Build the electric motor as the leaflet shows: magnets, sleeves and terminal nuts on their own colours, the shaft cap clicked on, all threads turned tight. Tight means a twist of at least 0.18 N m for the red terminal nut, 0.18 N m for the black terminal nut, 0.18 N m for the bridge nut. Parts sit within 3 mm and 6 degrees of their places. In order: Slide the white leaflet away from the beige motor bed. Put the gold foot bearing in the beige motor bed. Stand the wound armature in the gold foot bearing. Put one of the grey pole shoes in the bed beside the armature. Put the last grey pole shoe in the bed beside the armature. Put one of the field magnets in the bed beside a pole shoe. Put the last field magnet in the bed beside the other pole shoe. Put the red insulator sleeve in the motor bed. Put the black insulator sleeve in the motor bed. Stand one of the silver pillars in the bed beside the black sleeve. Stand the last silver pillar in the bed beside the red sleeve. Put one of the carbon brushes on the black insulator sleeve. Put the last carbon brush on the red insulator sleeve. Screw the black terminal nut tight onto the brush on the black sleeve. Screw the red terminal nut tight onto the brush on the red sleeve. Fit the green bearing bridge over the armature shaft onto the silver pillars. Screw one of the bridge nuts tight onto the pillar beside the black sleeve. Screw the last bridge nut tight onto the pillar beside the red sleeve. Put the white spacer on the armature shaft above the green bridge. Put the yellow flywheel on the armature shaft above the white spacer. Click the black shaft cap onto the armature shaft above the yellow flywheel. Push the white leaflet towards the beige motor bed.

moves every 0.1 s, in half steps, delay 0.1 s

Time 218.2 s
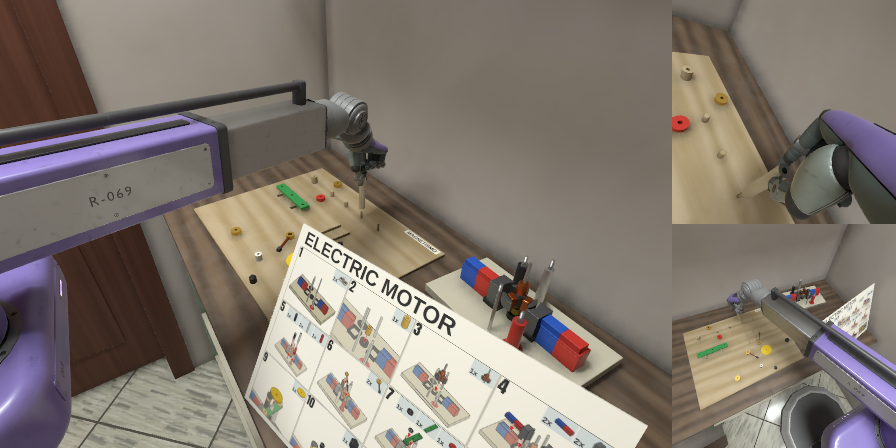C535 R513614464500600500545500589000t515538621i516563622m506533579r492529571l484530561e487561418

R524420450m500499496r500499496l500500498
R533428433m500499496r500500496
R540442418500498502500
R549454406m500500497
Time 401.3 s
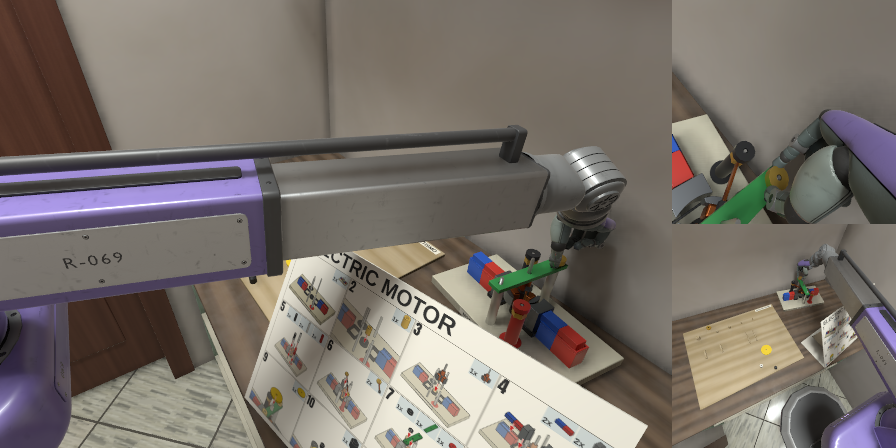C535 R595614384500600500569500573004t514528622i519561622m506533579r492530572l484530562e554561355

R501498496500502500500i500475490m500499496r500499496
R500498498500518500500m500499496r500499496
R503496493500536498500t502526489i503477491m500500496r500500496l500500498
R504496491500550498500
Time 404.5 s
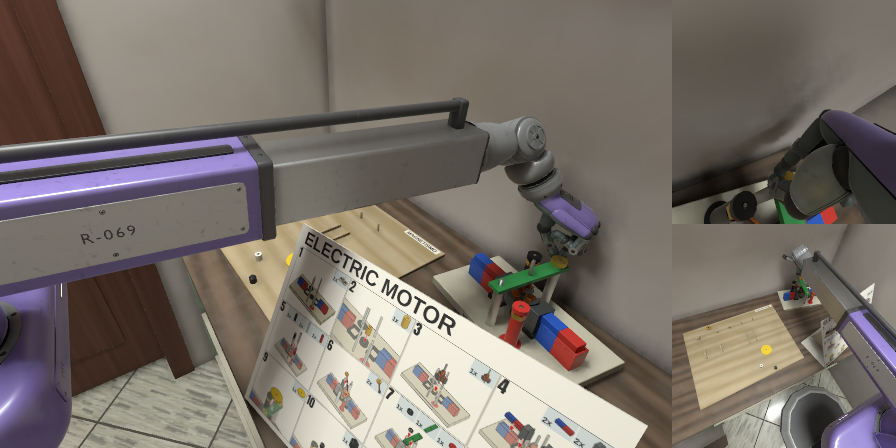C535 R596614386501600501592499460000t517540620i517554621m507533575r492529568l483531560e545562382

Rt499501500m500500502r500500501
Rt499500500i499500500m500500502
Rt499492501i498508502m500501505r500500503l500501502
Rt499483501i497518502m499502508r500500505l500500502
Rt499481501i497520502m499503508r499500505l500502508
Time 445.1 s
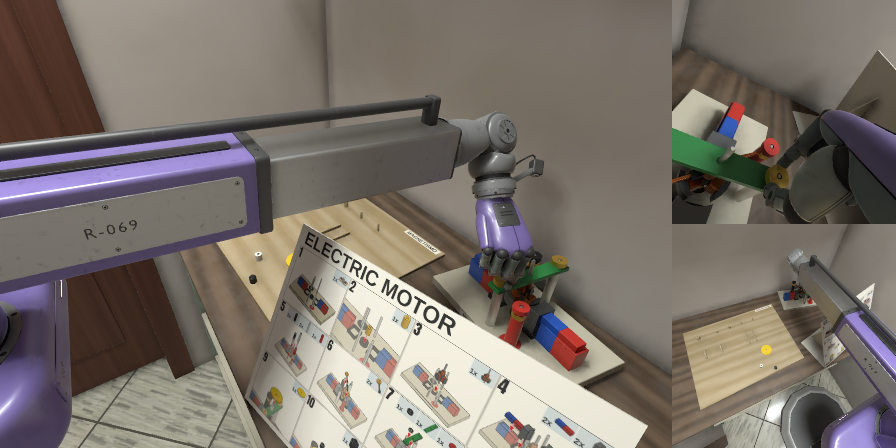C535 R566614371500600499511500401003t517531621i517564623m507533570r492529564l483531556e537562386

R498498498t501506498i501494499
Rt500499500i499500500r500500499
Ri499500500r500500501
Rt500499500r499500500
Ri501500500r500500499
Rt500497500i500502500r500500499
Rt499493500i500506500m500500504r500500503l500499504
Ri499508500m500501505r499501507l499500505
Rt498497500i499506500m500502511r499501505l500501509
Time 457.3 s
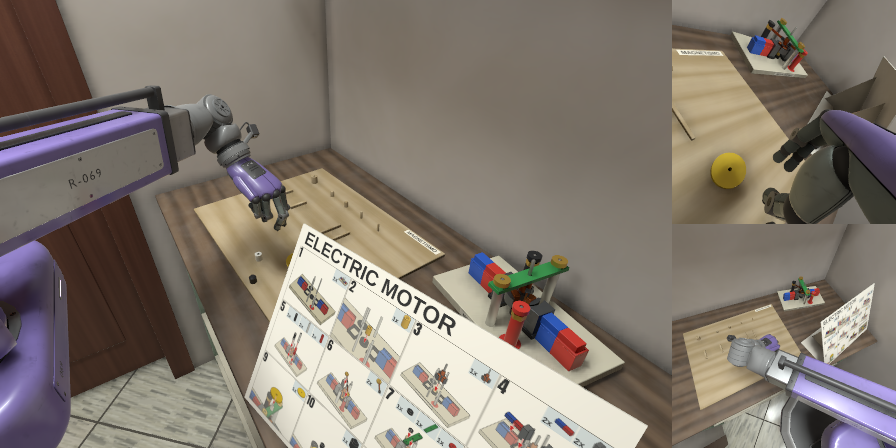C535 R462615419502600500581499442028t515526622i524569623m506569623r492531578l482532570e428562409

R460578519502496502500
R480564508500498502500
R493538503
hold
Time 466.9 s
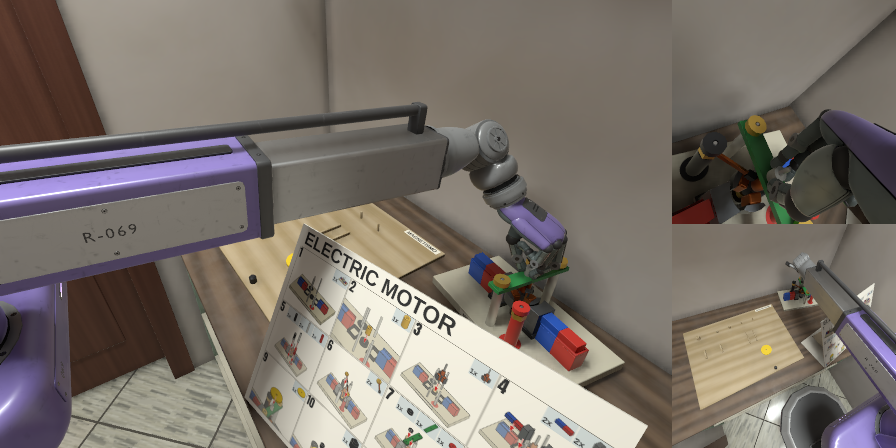C535 R579614377501600496583497445006t515537621i523560622m506556623r492529564l483531556e531562380

Rt500499500i500501500m500501500r499500500l499500500
Rr499500500l499500500
Rt500499500i500501500m500501500r500500499l501500500
Ri500501500r501500500l501500500
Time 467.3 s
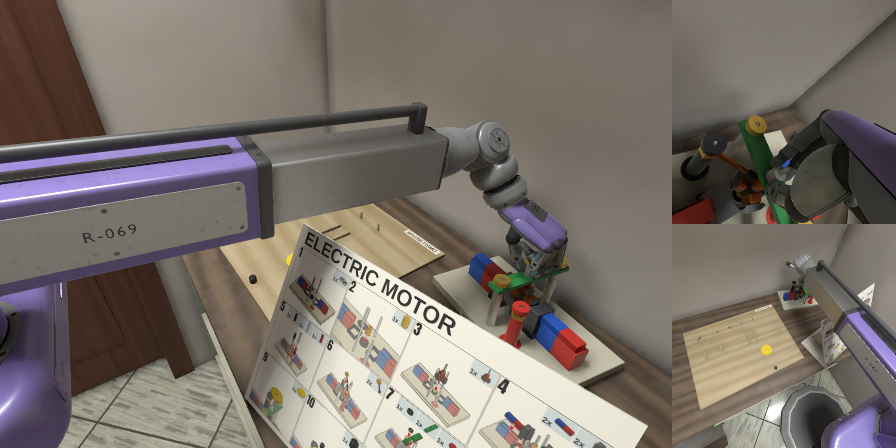C535 R579614377501600497584498445010t515535622i524561622m506557623r492529564l482531556e531562379

Rt500497500i500503500m500503500
Rt500493500i500509500m500510500r500500503l501499504
Rm500511499r499501506l501499507
Rm500507499l500500507
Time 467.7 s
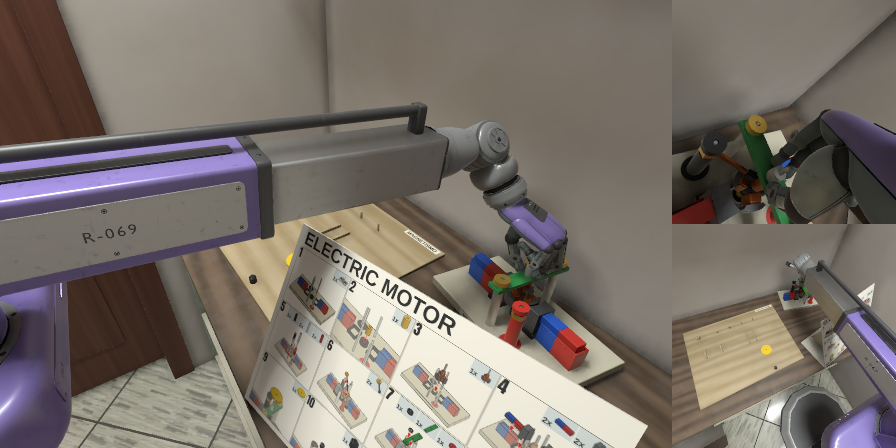C535 R579614377501600497584498445017t515532622i524566622m506562623r493529565l482531557e531562379

Rt500498500i500501500m500502500r499502509l500501505
R500484500i500499501l500502508
R500460500i500498501r500501506
R498440498i500497500r500501503l500501502
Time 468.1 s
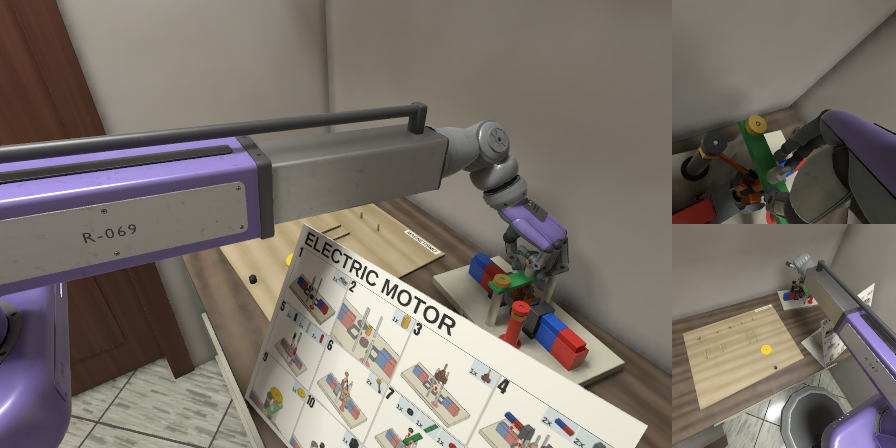C535 R579613377501600497584498445027t515528622i524571623m506569623r492530575l482531565e531561379

R498436498i500498500l500501502
R498452498l500501502
hold
R498492498
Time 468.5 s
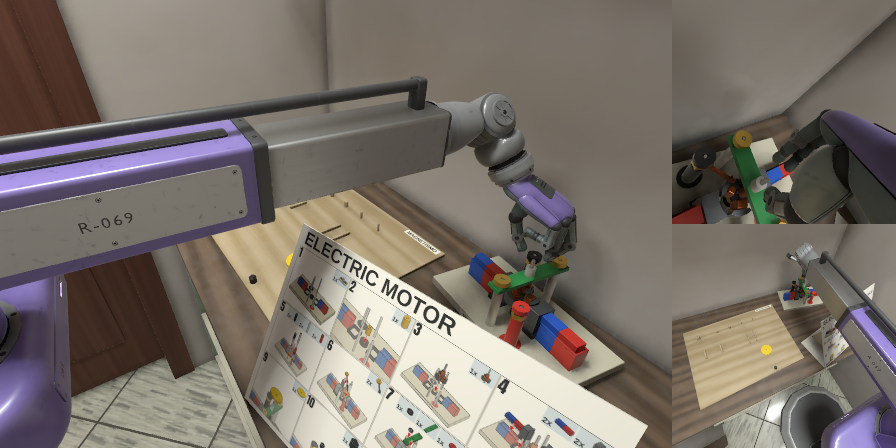C535 R579603377501600497584498445026t515527622i524568623m506568623r492531578l482532569e531552379

hold
hold
B497498500
B487491500
B473482500
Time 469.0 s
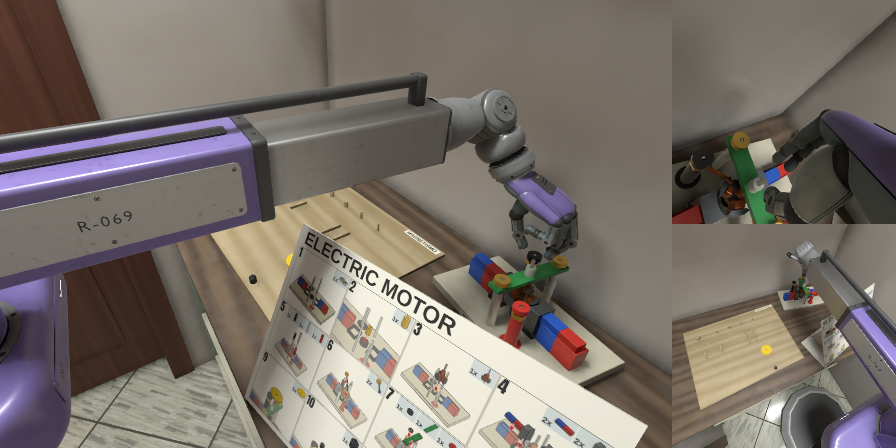C535 R579602376501600497584498445026t515527622i524568623m506568623r492532578l482532570e531552379

B461474500
B456471500
B456470500
B462474500
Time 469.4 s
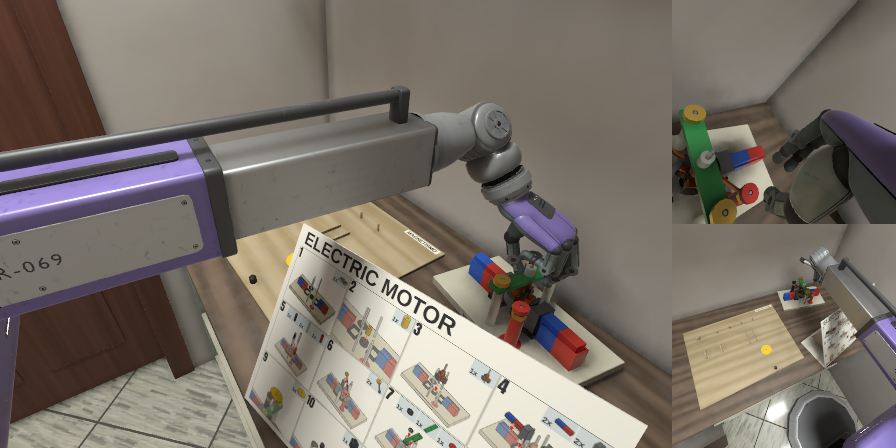C535 R570602359501600497584498445026t515527622i524568623m506568623r492532578l482532570e523551363

B472482500
B486491500
hold
hold
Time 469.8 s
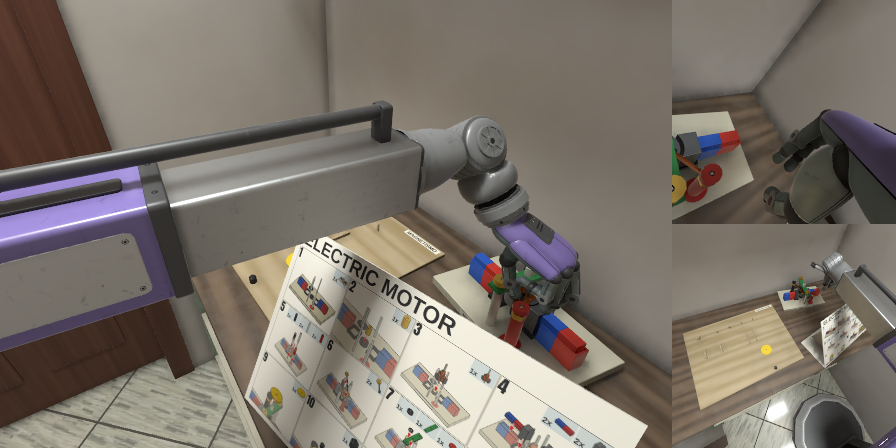C535 R565601348501600497584498445026t515527622i524568623m506568623r492532578l482532570e517552351

hold
hold
R476498518500482500500t500498500i500501500m500501500
R452498540500464500500t500495500i500505500m500505500
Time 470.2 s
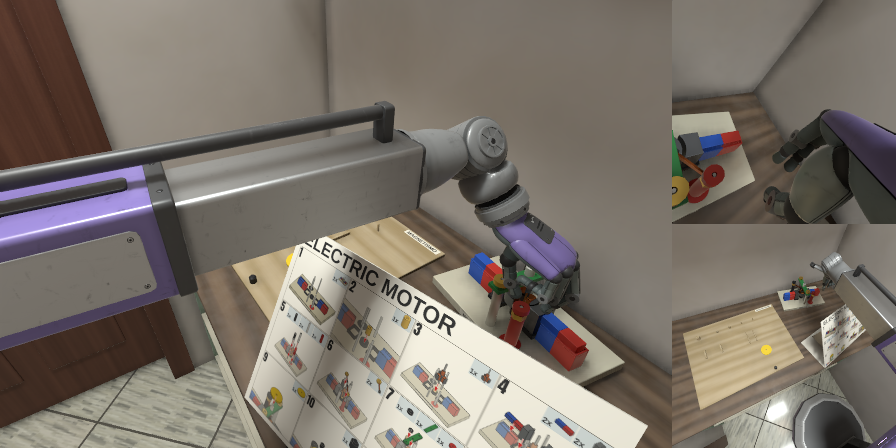C535 R566602349501600497584498446026t515527622i524568623m506568623r492532578l482532570e518552351

R423498562502446500500t500492500i500508500m500508500
R410500574502434500500
R400502585502426500500
R395504588502422500500
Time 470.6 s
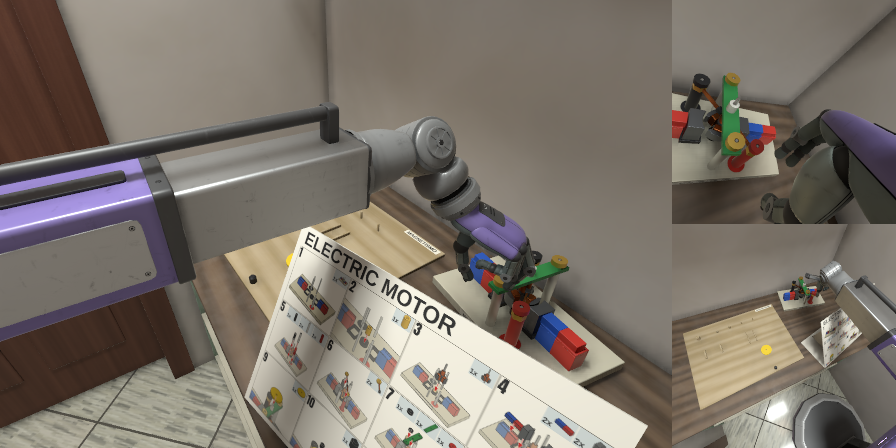C535 R552602361502600497598498480041t515520622i524576623m506576623r492532578l482532570e503552352

R393506589504420503500
R393508589504420503500
R395510588502420502500
R398512586502422502500
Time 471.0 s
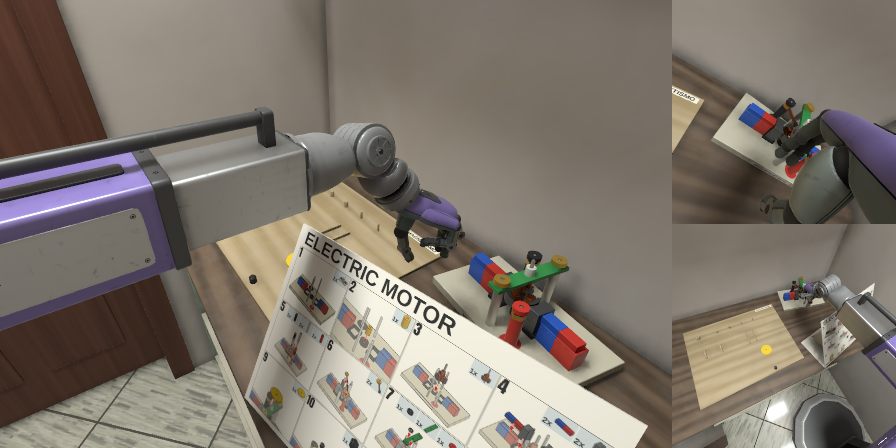C535 R532604379502600498595498531042t515519622i524576623m506577623r492532578l482532570e486553352

R400514585502422502500
R402518585504424503500
R404522583503426505500
R405526581501428504500
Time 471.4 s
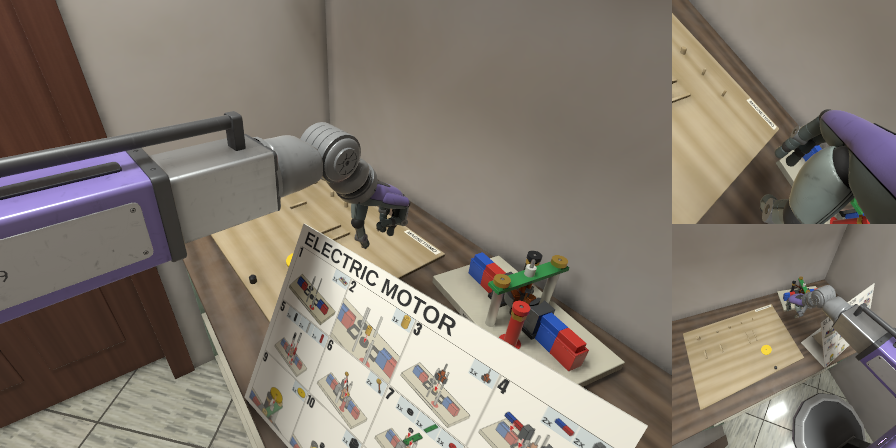C535 R513607395502600499568499573042t515519622i524576623m506577623r492532578l482532570e477555356

R410532578501430504500
R412538575502432502500
R417546572501436504500
R424556567501442504500
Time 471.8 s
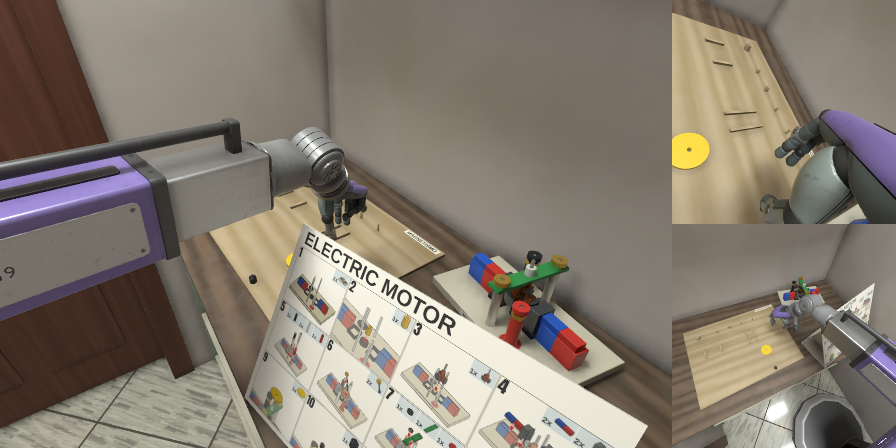C535 R496614410501600499529500596042t515519622i524576623m506577623r492532578l482532570e473560364

R434568557501450504500
R449576545502458502500
R466574528502472502500
R481562513502486502500
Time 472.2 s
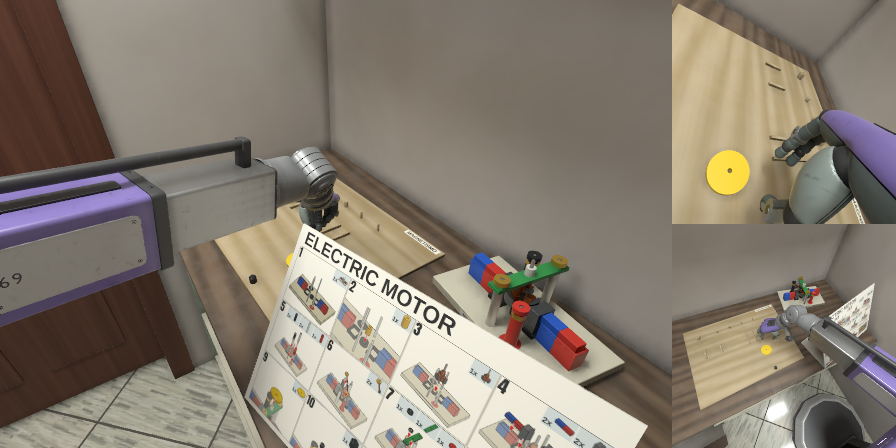C535 R484627421500600499498501600042t515519622i524576623m506577623r492532578l482532570e471570374

R491536502
hold
R500500498500500500500
hold
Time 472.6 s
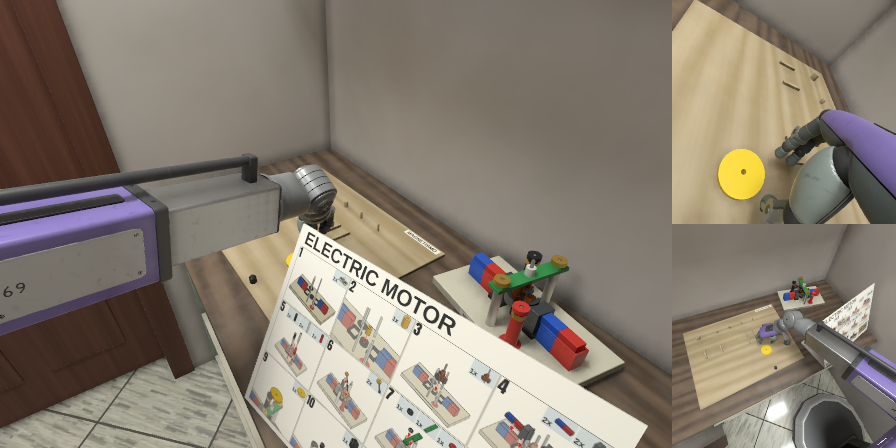C535 R482634422500600500495500600042t515519622i524576623m506577623r492532578l482532570e471578376

R500498498
R500508498
R500528498
R492538498
R478536498
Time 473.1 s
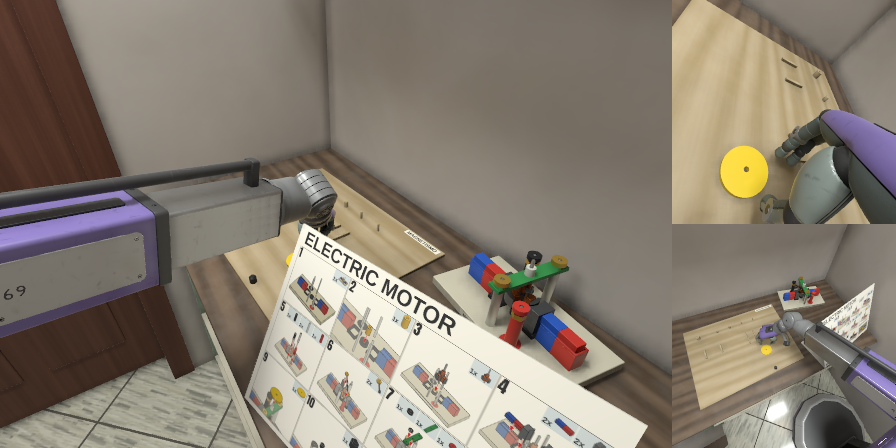C535 R482637422500600500495500600042t515519622i524576623m506577623r492532578l482532570e471580377

R458524496
R440510495500500498500
R428500492
R422500493
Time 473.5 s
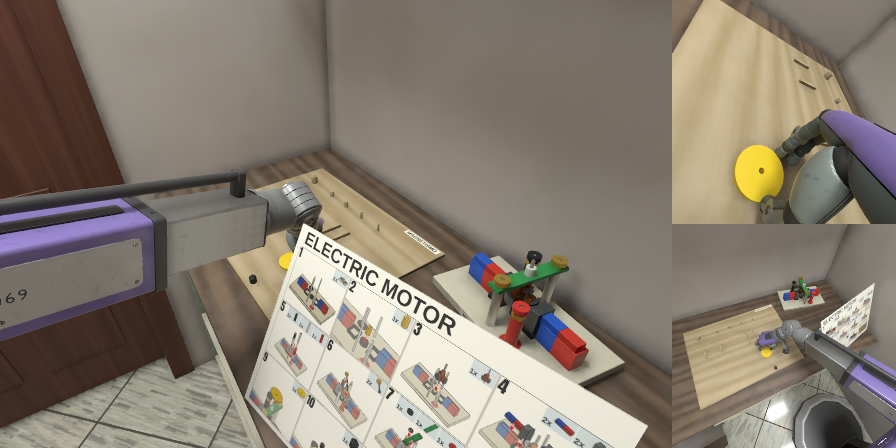C535 R474641422500600500495500600043t515519622i524577623m506577623r492532578l482532570e465584376

R422500493
R422500493t501500501
R422500493i500499500
R424500493i500498499
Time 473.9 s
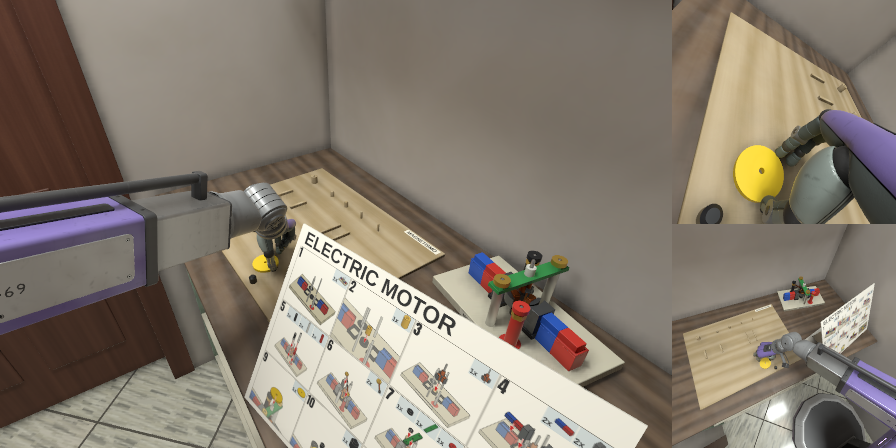C535 R459641421501600499495501600044t514518622i524577623m506577623r492532578l482532570e452584374

R423498495
R422498493t501502500
R428498494
R434498493i500501501
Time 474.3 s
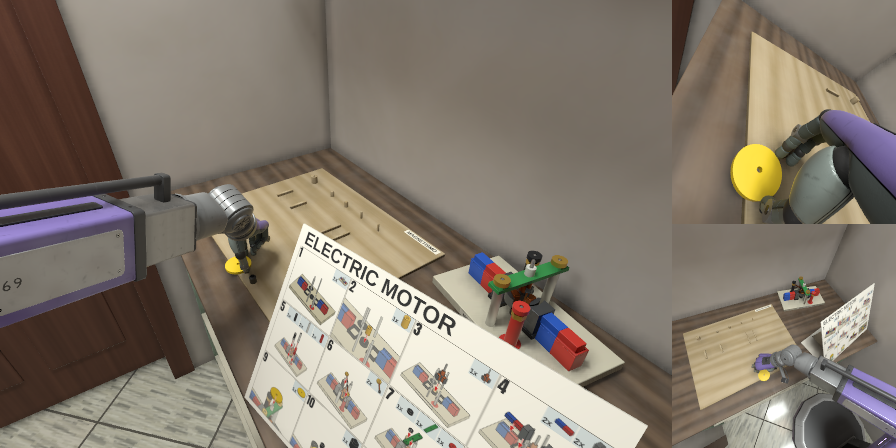C535 R444641420501600499495501600042t515519622i524575622m506577623r492532578l482532570e439583372

R454500495
R476500495
R494498499
Rt499500499
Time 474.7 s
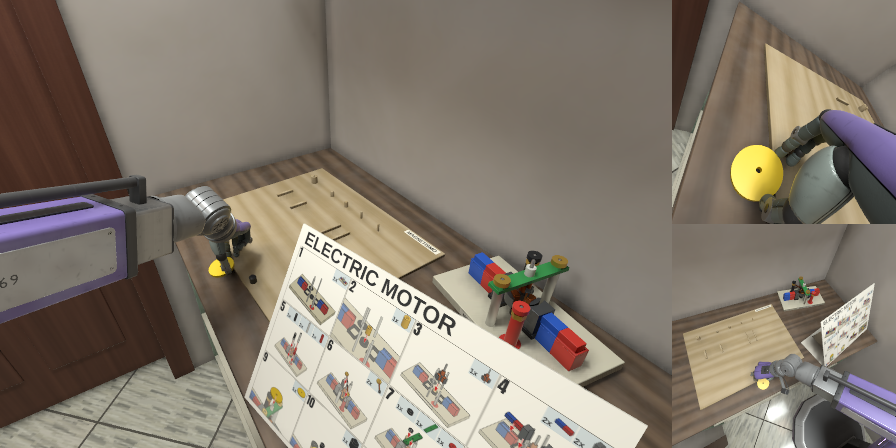C535 R437641420501600500495500600042t516519622i524576623m506576623r492532578l482532570e431583371

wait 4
R502498498
hold
hold
hold
R500496498500498500500t500498500i500501499m500501500
R500494498t500495500i500505499m500505500
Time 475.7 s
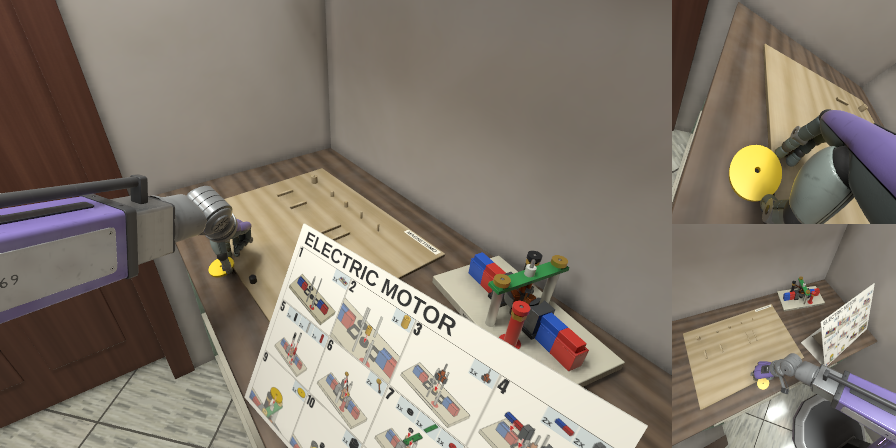C535 R437641420500600500495500600042t515519622i524576623m506576623r492532578l482532570e431583371

Rt500492500i500508500m500508500
Rt500490500i500510500m500510500
Rt500491500i500508500m500509500
R498500498502494498500i500505500
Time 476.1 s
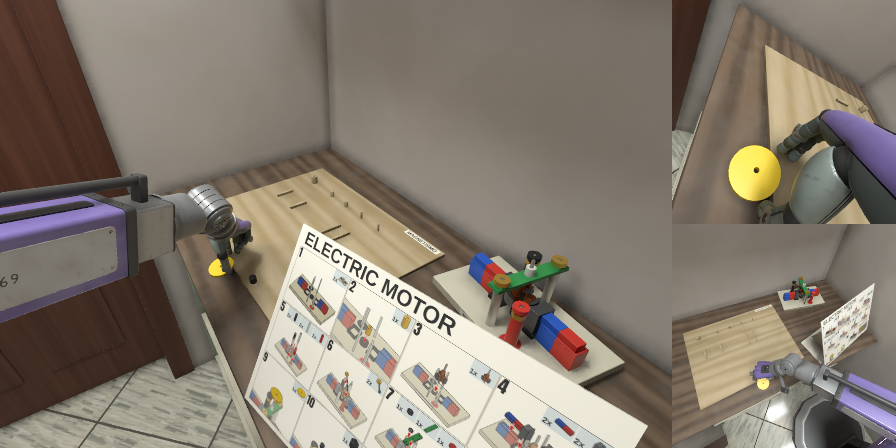C535 R437641420500600500494500600058t515512622i524584623m506584623r492532578l482532570e431582371

R489500496502470492500
R477502493503444482500
R469502492506428479500
R469502490508428481500
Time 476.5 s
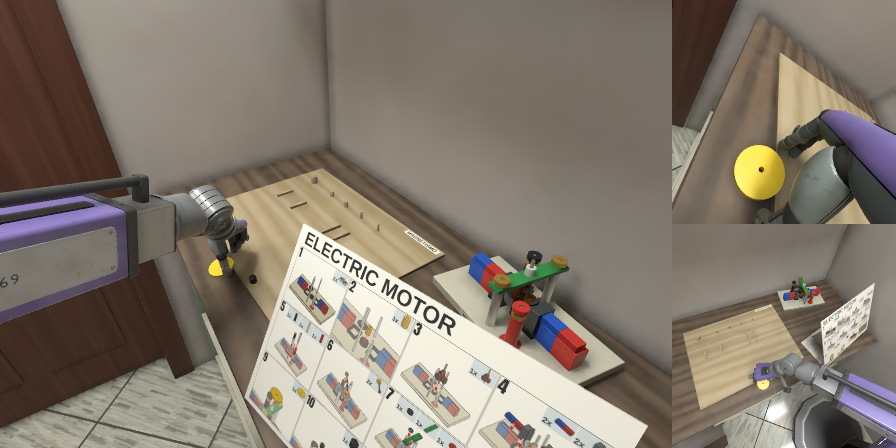C535 R435641419506600501476500597068t515506622i524589623m506590623r492532578l482532570e431583372

R481500492506450489500
hold
hold
hold
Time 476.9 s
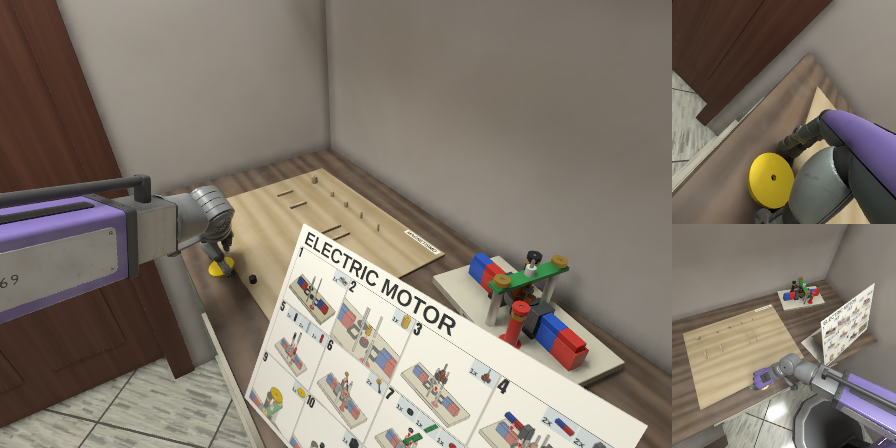C535 R431642419513599508445500583068t515506622i524589623m506590623r492532578l482532570e432583372

R498506500m500498500
R498510500t500503500i500497500m500495500
R498510498
Rt500503500i500495500m500495500
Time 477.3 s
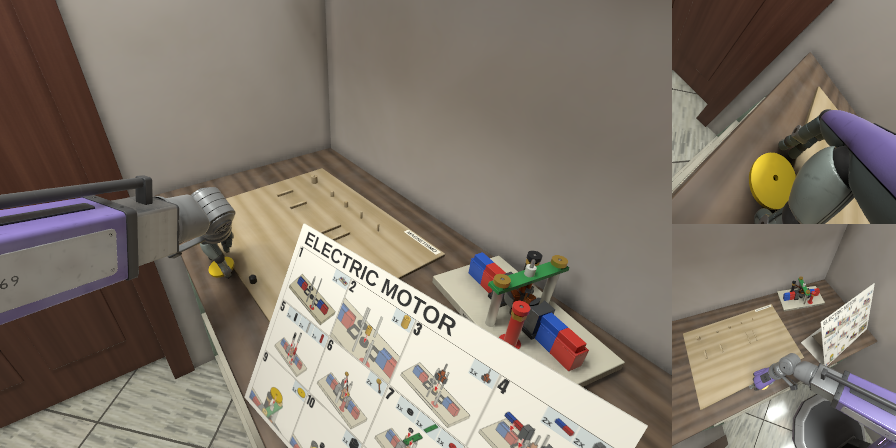C535 R431643419513599508445500584066t515507622i524588623m506588623r492532578l482532570e432584372

Rt500503500i500495500m500495500
Ri500494500m500495500
Rt500503500i500495500m500495500
Rt500503500i500495500m500495500
